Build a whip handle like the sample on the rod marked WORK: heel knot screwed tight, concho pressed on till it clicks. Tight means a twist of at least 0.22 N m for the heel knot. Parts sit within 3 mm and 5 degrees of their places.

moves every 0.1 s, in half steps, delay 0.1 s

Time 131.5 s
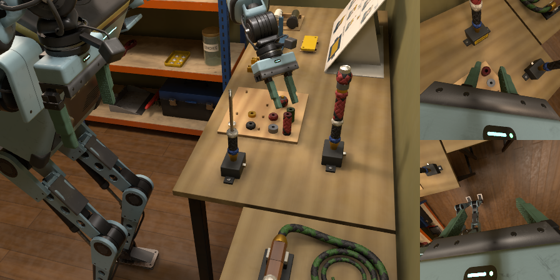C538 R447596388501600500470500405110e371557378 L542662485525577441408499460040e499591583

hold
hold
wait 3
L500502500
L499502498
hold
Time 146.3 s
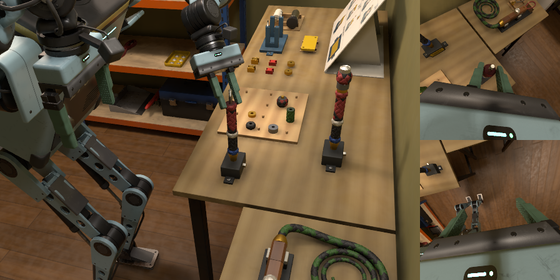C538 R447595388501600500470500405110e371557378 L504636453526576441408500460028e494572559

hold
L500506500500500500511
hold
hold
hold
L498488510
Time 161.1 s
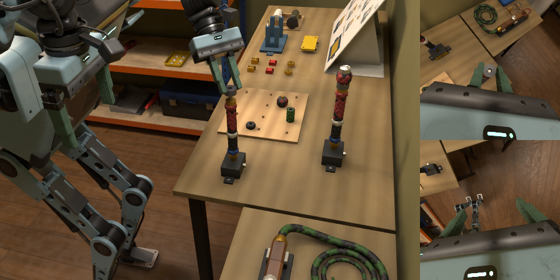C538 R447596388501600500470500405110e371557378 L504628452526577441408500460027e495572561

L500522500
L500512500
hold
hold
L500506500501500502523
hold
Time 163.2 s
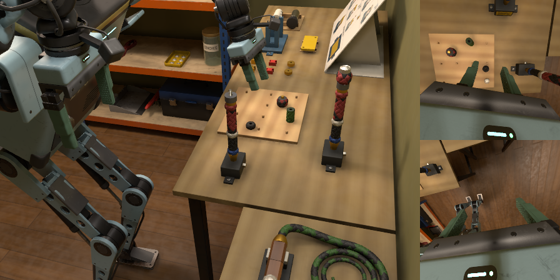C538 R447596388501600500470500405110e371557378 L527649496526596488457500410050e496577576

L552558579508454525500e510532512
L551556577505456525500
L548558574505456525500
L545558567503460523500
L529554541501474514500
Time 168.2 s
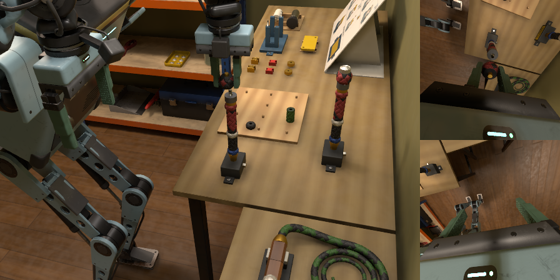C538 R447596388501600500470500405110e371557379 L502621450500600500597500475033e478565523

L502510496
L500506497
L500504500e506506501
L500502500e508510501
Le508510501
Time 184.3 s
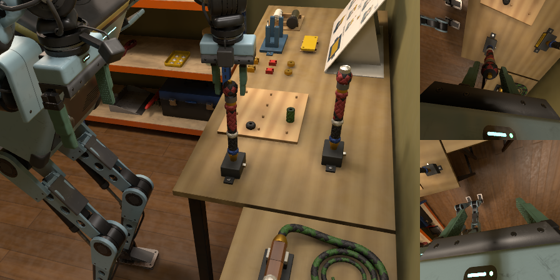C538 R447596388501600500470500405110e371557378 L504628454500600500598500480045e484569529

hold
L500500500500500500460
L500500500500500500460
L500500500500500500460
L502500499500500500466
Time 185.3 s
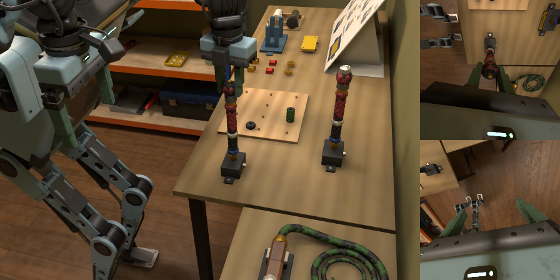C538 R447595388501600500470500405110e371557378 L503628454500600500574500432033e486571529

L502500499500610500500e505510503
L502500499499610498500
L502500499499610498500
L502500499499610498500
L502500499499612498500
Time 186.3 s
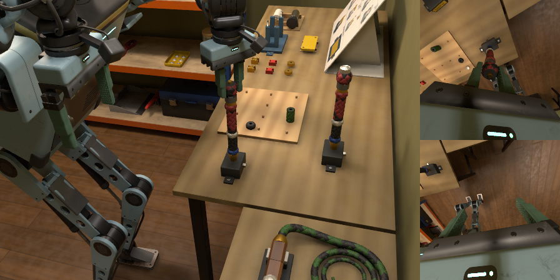C538 R447596388501600500470500405110e371557378 L503628454500600501406500467033e490580529

L503500500499608498500
L503500500499610498500
L503500500499610498500
L503500500499608498500
L503500500499610498500e503504500
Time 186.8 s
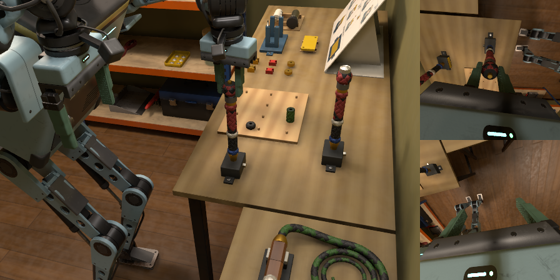C538 R447596388501600500470500405110e371557378 L503628454500600501423499563033e491584529

L503500500499610498500
L503500500499610498500
L503500500500610500500
L503500500500610500500
L503500500500610500500
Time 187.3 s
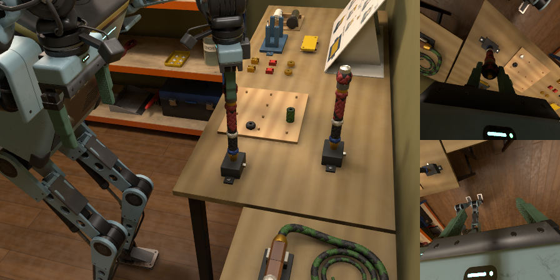C538 R447595388501600500470500405110e371557378 L503628454500600501515499599033e492586529

L503500500500610500500
L503500500500610500500
L503500500500610500500
L503500500500604500500
L503500500500564500500
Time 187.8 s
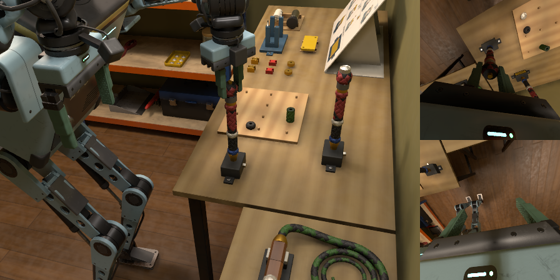C538 R447595388501600500470500405110e371557378 L503628454500600500591500540033e492588529

L503500500500524500500
hold
hold
L503500500500498500512
hold
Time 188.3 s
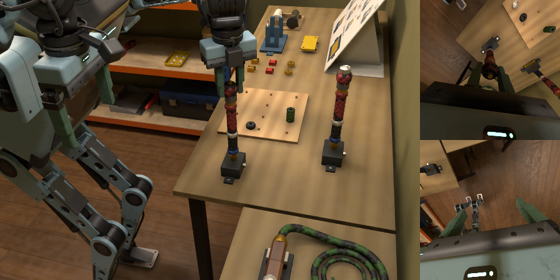C538 R447596388501600500470500405110e371557378 L503628454500600500595500530036e492589529

hold
L500500500500500500500
L497500500500492500500
L497500500500452500500
L500500500500406500500e497486503
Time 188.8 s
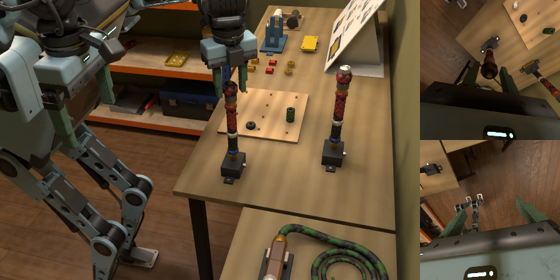C538 R447596388501600500470500405110e371557378 L503628454500600500590500544045e492588529

L500500500500384500500
L500498500498382501500
L500500500498382501500
L501500502500382500500
L500500500500382500500
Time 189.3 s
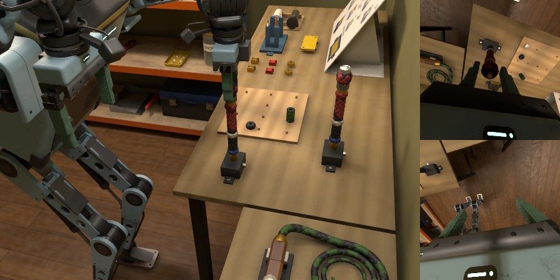C538 R447596388501600500470500405110e371557379 L504628454500600500502500600045e492585529

L499500498500380500500
L500500500500380500500
L500500500498380501500
L500500500498382501500e497484505
L500500500500382500500
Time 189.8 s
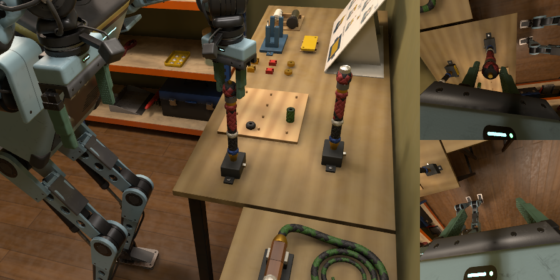C538 R447595388501600500470500405110e371557379 L504628454500600500412500547045e491583530

L500498500500380500500
L500500500500382500500
L500500500500382500500
L500500500500382500500
L500500500498382501500e493480501
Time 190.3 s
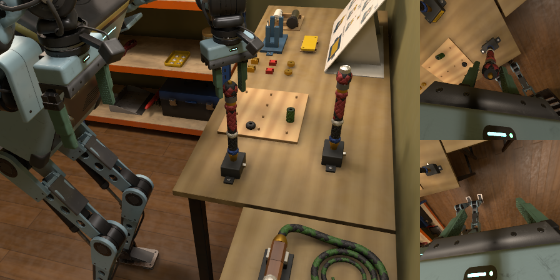C538 R447596388501600500470500405110e371557378 L504628454500600500419500441045e490579529

L500500500498382501500
L500500500500380500500
L499500498500382500500
L499500498500382500500
L500500500500382500500
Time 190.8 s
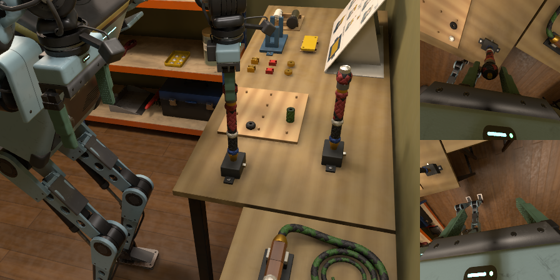C538 R447596388501600500470500405110e371557378 L504628454500600500516500401045e487574529

L500498500500382500500
L498500501500380503500
L500500500498380501500e486476499
L500500500500390500500
L500500500500430500500
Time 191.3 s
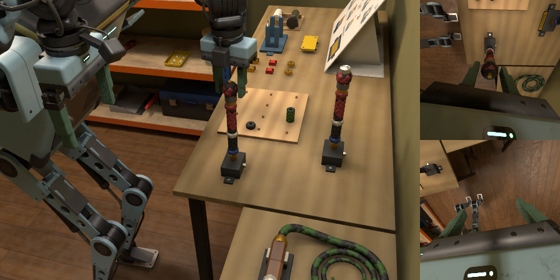C538 R447596388501600500470500405110e371557378 L504628454500600500595500468045e484569529

L500500500
hold
hold
L500500500500500500460
L500500500500500500460
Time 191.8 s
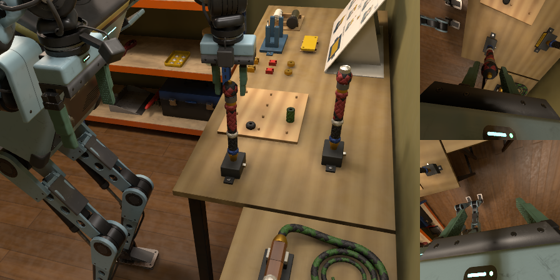C538 R447596388501600500470500405110e371557378 L504628454500600500598500479041e484568529

L500500500500500500460
hold
L500500500500508500500
L500500500500550500500
L500500500500594500500
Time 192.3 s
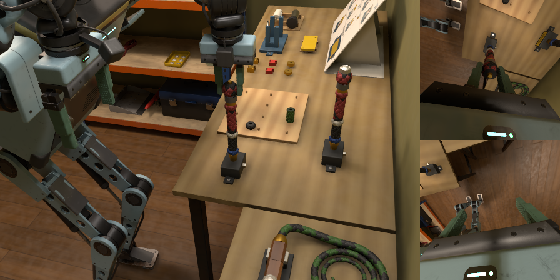C538 R447596388501600500470500405110e371557378 L503628454500600500593500464033e484569529

L502500499502612499500
L502500499502618499500
L503500500499620498500
L503500500499618498500
L503500500499618498500
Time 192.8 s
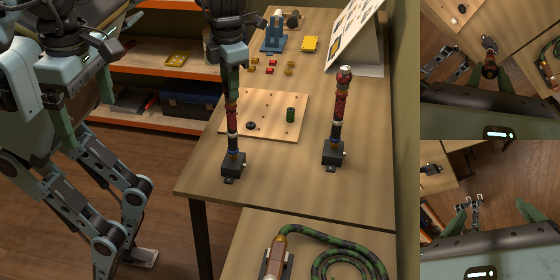C538 R447596388501600500470500405110e371557378 L503628454500600500512500401033e488575529

L502500499499618498500
L502500499499618498500
L502500499499618498500e504508502
L503500500499618498500
L503500500499616498500
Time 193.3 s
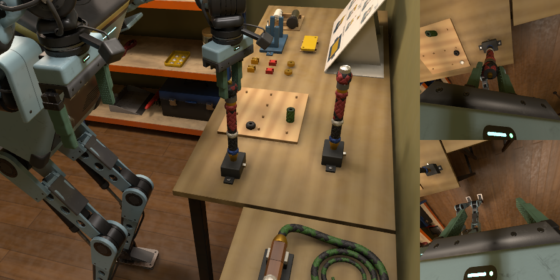C538 R447596388501600500470500405110e371557378 L503628454500600501417500445033e489579529

L503500500499618498500
L502500499499618498500
L502500499499618498500
L503500500500620500500
L503500500500620500500
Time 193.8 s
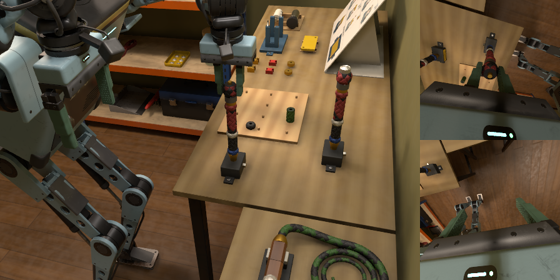C538 R447596388501600500470500405110e371557378 L503628454500600501408500540033e491582529

L503500500500618500500
L503500500500616500500
L503500500500618500500
L503500500500620500500e501504504
L503500500500620500500
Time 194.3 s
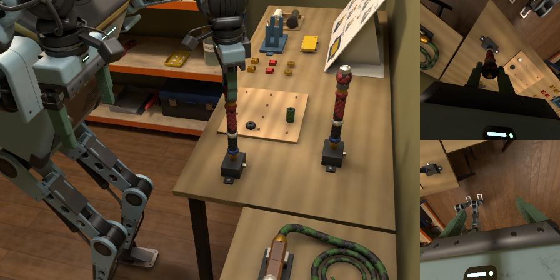C538 R447595388501600500470500405110e371557378 L503628454500600500506500600033e492586529

L503500500500620500500
L503500500500616500500
L503500500500618500500
L503500500500610500500
L503500500500568500500
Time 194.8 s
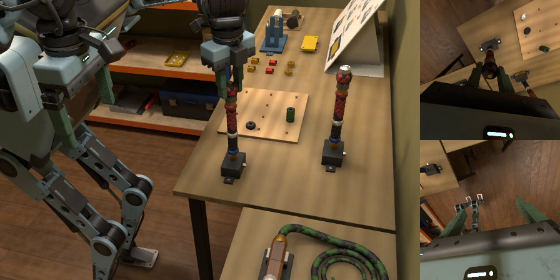C538 R447596388501600500470500405110e371557378 L503628454500600500591500542033e492588529

L503500500500526500500
hold
hold
L503500500500498500512
hold
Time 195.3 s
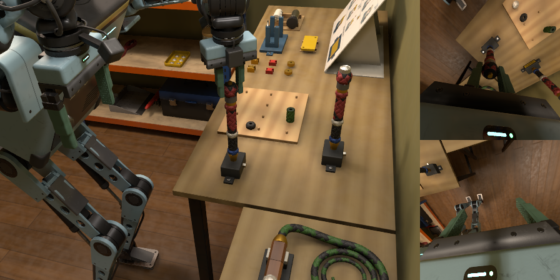C538 R447596388501600500470500405110e371557378 L503628454500600500595500531039e492588529

hold
L498500501500500500500
L497500500500492500500
L500500500500452500500
L500502500500408500500
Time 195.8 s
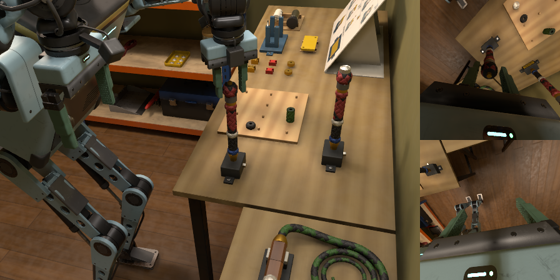C538 R447596388501600500470500405110e371557378 L504628454500600500590500545045e492588529

L500500500500386500500
L500500500500384500500e497486503
L500500500500384500500
L500500500498384501500
L500500500498382501500
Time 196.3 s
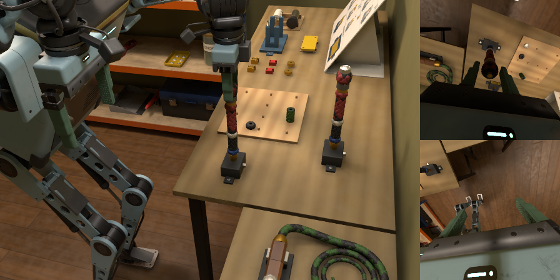C538 R447596388501600500470500405110e371557378 L504628454500600500503500600045e492586529

L500500500500382500500
L499500498500382500500
L499498498500382500500
L500500500500382500500
L500500500500382500500e494482505
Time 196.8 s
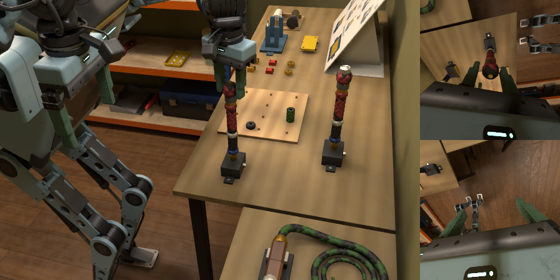C538 R447596388501600500470500405110e371557378 L503628454500600500412500548045e491583529

L500500500500382500500
L500498500498382501500
L500500500498382501500
L500500500500382500500
L498500501500382500500
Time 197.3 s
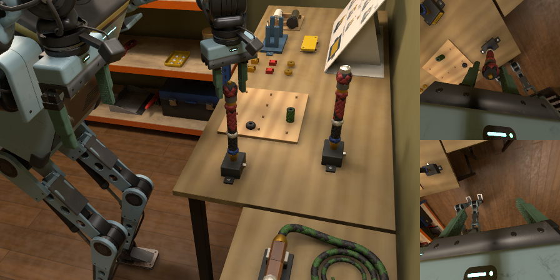C538 R447596388501600500470500405110e371557378 L504628454500600500418500443045e490579530

L500500500500384500500
L500500500500384500500
L500500500500384500500e490480498
L500500500500384500500
L500500500500382500500
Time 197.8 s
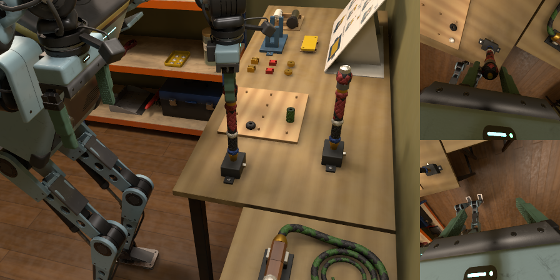C538 R447596388501600500470500405110e371557378 L504628454500600500512500401045e488575530

L499500498498382501500
L500500500498382501500
L500500500500382500500
L500500500501392502500e484478493
L500500500500432500500
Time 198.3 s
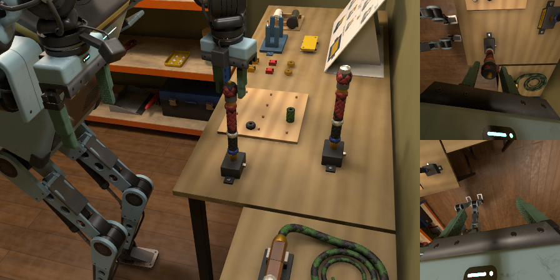C538 R447596388501600500470500405110e371557379 L504628454500600500593500464045e485570529

hold
hold
hold
L500500500498500501460
L500500500500500500460
L500500500500500500462
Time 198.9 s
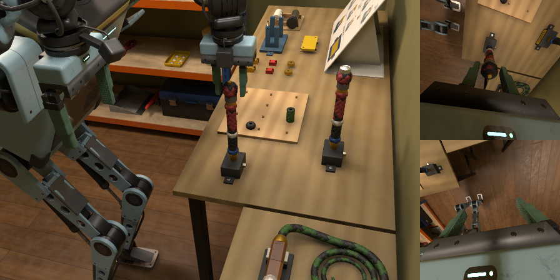C538 R447596388501600500470500405110e371557379 L503628454500600500597500474034e484569529

hold
L502500499500526500500
L502500499500572500500
L502500499500602500500
L502500499502614499500
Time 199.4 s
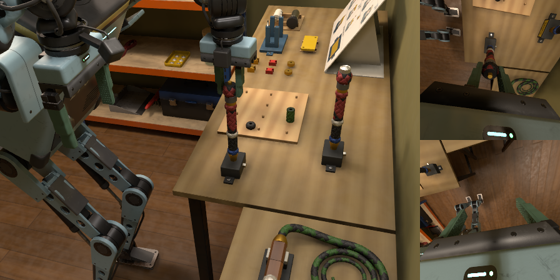C538 R447595388501600500470500405110e371557379 L503628454500600500582500443033e486572529

L502500499502616499500
L502500499500616500500
L502500499499614498500
L503500500499614498500
L502500499499614498500
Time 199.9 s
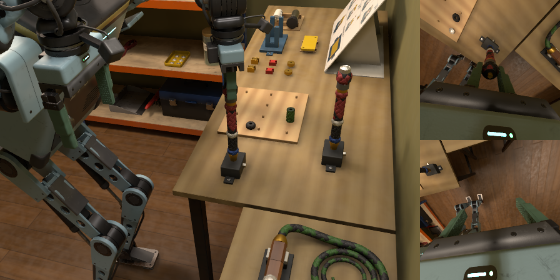C538 R447596388501600500470500405110e371557378 L503628454499600500490500400033e489577529

L502500499499614498500
L502500499499614498500
L503500500499614498500e504506502
L503500500499612498500
L503500500499612498500
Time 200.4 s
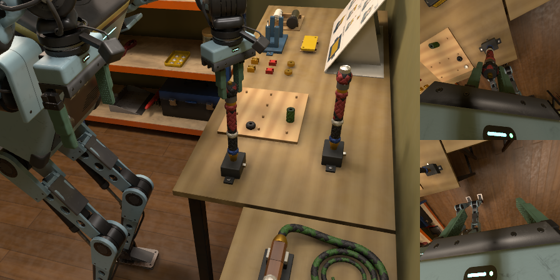C538 R447595388501600500470500405110e371557378 L503628454500600501408500461033e490580529

L503500500499614498500
L503500500499616498500
L503500500499614498500
L503500500497614500500
L503500500497614500500
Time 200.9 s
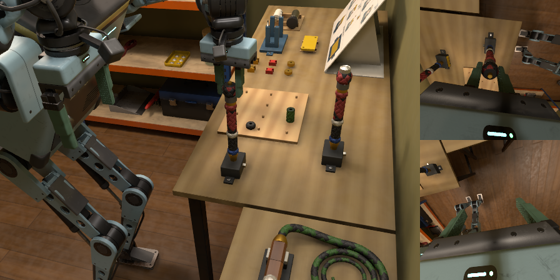C538 R447596388501600500470500405110e371557378 L503628454500600501421499562033e491584529

L503500500497614500500
L503500500498608501500
L503500500498596501500
L503500500498580501500
L500500500500572500500
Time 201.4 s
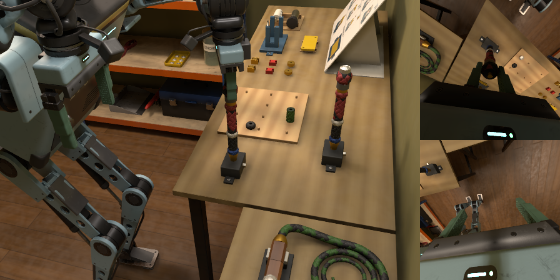C538 R447596388501600500470500405110e371557378 L504628454500600500504500600035e492587529

L496500501500558500500
L496500501500544500500
L497500503500532500500
L500500503500518500500
L500500503500512500500
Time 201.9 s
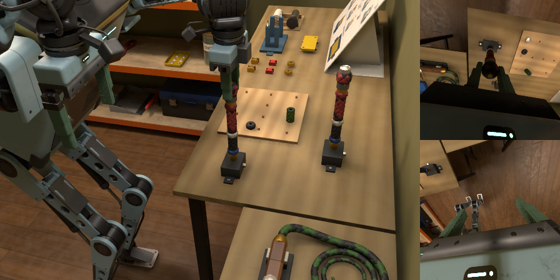C538 R447596388501600500470500405110e371557378 L504628454500600500541500591034e492587529

hold
hold
L498500501500506500511
hold
hold
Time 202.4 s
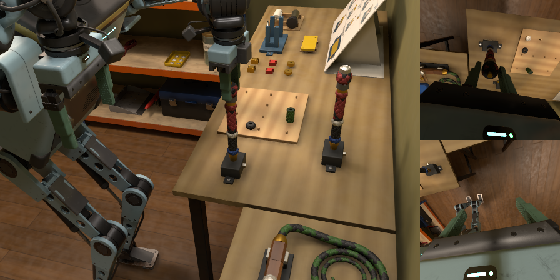C538 R447596388501600500470500405110e371557378 L504628454500600500544500590044e492588529

hold
L500496500
L497472503500500500500
L487450506501492502500
L456452518504472507500e494464515
